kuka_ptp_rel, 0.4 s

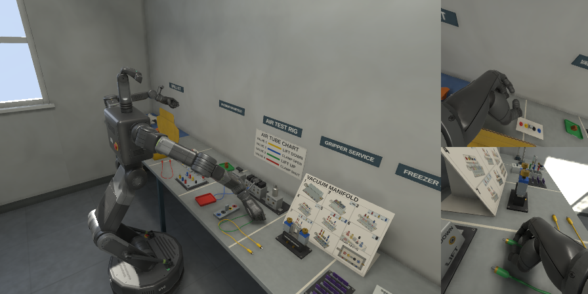R joints 69 63 -113 71 37 -54 157, 468 -618 13, 44 -9 -89, -19 -98 0, 0, tips 17 35 106, 19 56 108, 6 44 64, -10 41 57, -22 41 52. L joints 95 88 -89 96 102 -37 51, 515 445 370, 39 -66 -64, -86 -50 -1, 7, tips 18 -31 107, 18 -63 108, 6 -43 74, -10 -41 66, -21 -39 60. Torso joints 367. Base. Camera -371 -1340 924, 55 73 -41, 81 -59 3

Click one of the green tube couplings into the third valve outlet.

R: PTP_REL {A1 7.94, A2 6.07, A3 3.32, A4 15.33, A5 1.62, A6 -9.15, A7 -5.83}
R: GRIP(0.4)
R: SET_thumb({thumb_x 1.1, thumb_y 5.5, thumb_z -4.0})
R: SET_index({index_x 1.4, index_y -5.3, index_z -4.1})
R: SET_middle({middle_x 0.0, middle_y 0.6, middle_z -1.1})
R: SET_ring({ring_x -0.5, ring_y 1.9, ring_z -1.6})
R: SET_little({little_x -0.4, little_y 1.0, little_z -1.1})
L: PTP_REL {A1 0.00, A2 -0.05, A3 0.00, A4 -0.05, A5 0.00, A6 -0.01, A7 0.00}
L: GRIP(7.8)
